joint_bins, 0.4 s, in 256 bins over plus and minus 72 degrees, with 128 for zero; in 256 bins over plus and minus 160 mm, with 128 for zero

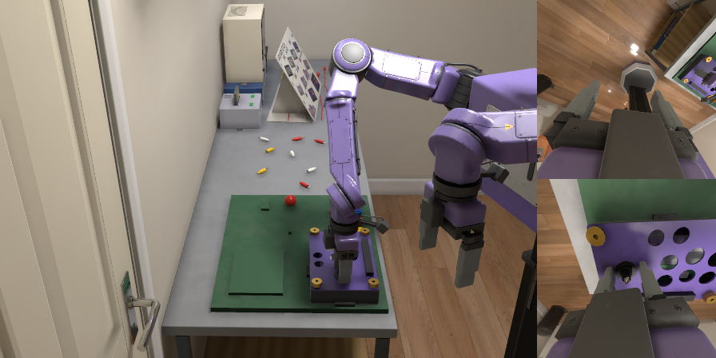R joints 110 31 39 112 -73 -55 99, 424 -157 73, 0 0 -100, -21 -98 0, 45. L joints 162 41 30 111 -17 -93 65, 439 242 392, 0 0 -100, 0 -100 0, 94. Torso joints 825. Base. Camera 939 897 982, -27 -83 -49, -95 32 -2

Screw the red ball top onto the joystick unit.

139 144 128 137 135 117 100 123 128 128 128 128 128 128 128 255 128 128 128 128
